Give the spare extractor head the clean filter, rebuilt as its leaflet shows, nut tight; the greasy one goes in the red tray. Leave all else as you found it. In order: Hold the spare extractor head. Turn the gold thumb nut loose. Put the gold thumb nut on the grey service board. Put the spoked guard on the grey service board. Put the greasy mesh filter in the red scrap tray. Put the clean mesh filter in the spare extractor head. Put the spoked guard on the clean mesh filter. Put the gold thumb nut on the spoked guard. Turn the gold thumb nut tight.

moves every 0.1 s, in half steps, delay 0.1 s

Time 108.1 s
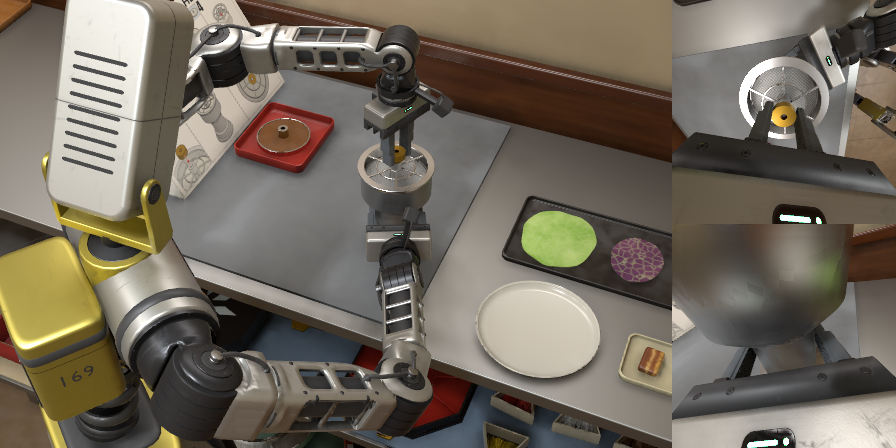C545 R517791551500517598600500500074e511762428 L517758547500600500420500439030e446711559

L499500503500608500500
L499500503500608500500
L499500503500608500500
L499500503502606499500
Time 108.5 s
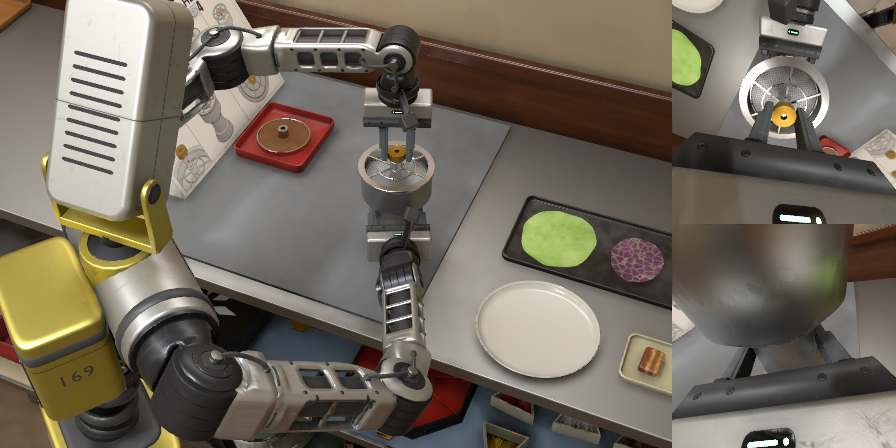C545 R517791551500518598600500500074e511761428 L517758547500600500402500517030e446712559

L499500503500606500500
L499500503500608500500
L501500502500608500500
L501500502500608500500e500498500
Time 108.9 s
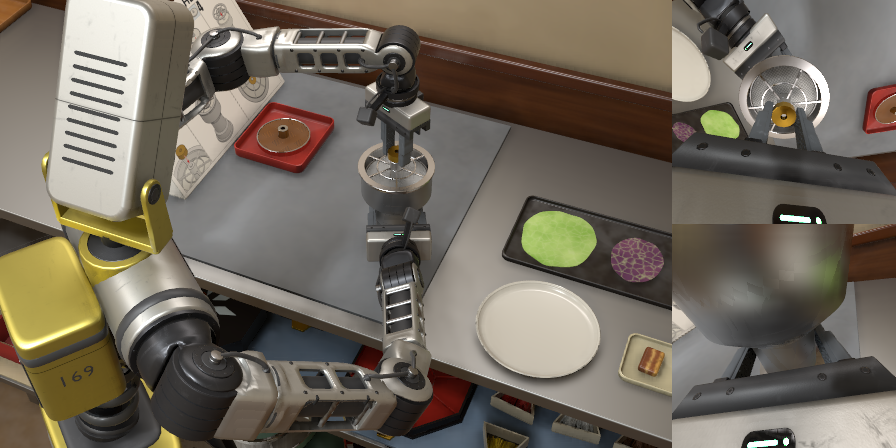C545 R517791551500517598600500500074e511761428 L516758547500600500445500584030e446713559

L501500502500600500500
L500500500500562500500
L500500500500522500500
hold
